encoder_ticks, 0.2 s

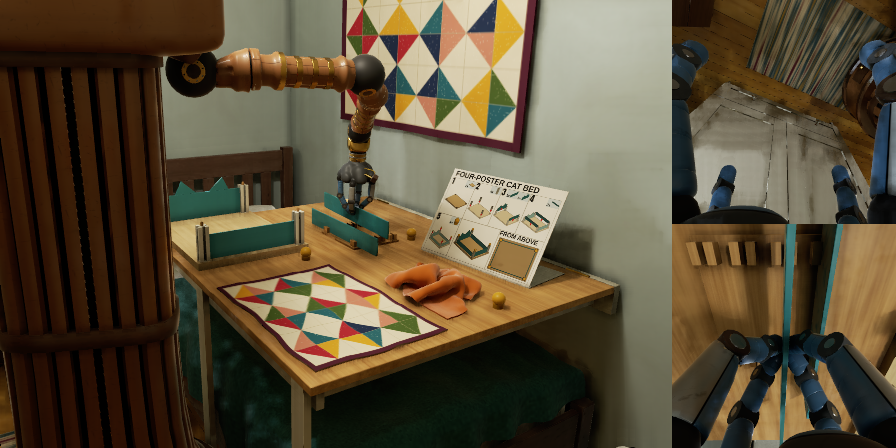R joints 87 91 -119 82 98 -57 -71, 524 -763 107, 7 2 -100, 43 90 5, 5, tips 0 -12 178, 13 2 178, 2 13 178, -11 -2 177. L joints -42 47 83 94 -47 -98 43, 664 327 40, 0 0 -100, 0 -100 0, 195, tips 0 110 179, 110 0 179, 0 -110 179, -110 0 179. Torso joints 433. Base. Camera -1393 -290 645, 94 -20 -29, -20 -98 2
3035,3088,694,2986,3158,1395,1235,5,0,-12,178,13,2,178,2,13,178,-11,-2,177,1572,2588,2998,3120,1510,938,2539,195,0,110,179,110,0,179,0,-110,179,-110,0,179,433,0,0,2048

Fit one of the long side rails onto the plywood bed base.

3039,3109,712,3016,3162,1377,1250,0,0,11,162,-21,-4,153,-2,-19,154,18,2,156,1572,2587,2998,3120,1510,938,2539,195,0,110,179,110,0,179,0,-110,179,-110,0,179,433,0,0,2048
